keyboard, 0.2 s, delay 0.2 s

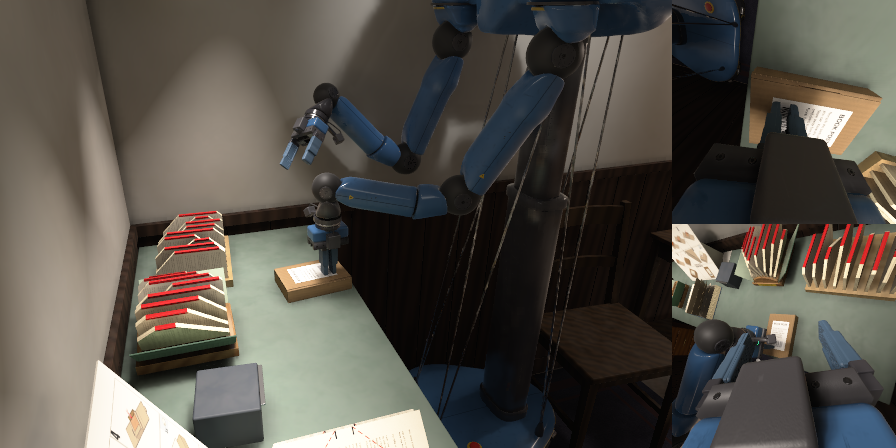R -112 389 1292, -36 66 -66, -64 33 69, 94. L -27 632 1132, 0 100 0, -92 0 -39, 12. Base. Camera 680, 0 41 91, 100 1 0

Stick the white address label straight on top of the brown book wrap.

L> r5
